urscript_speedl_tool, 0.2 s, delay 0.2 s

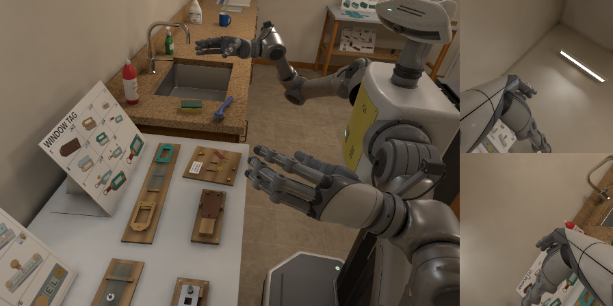R -38 341 1036, -67 1 -75, -74 6 67, 104, tips 9 -10 133, 25 112 135, 7 113 135, -11 113 131. L 99 275 372, -68 -4 73, 67 37 64, 104, tips 9 10 133, 25 -112 135, 7 -113 135, -11 -113 131. Base. Camera 765, 4 59 80, 100 -6 0

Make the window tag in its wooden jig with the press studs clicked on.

speedl(in_tool([0.000, -0.001, 0.002, 0.00, 0.00, 0.00]), a=5) # right
rq_move(0) # right
set_thumb([0.000, 0.000, 0.000]) # right
set_index([0.000, 0.000, 0.000]) # right
set_middle([0.000, 0.000, 0.000]) # right
set_ring([0.000, 0.000, 0.000]) # right
speedl(in_tool([-0.001, -0.001, -0.001, 0.00, 0.00, 0.00]), a=5) # left
rq_move(0) # left
set_thumb([0.000, 0.000, 0.000]) # left
set_index([0.000, 0.000, 0.000]) # left
set_middle([0.000, 0.000, 0.000]) # left
set_ring([0.000, 0.000, 0.000]) # left
set_base([-0.021, 0.173, 0.32])
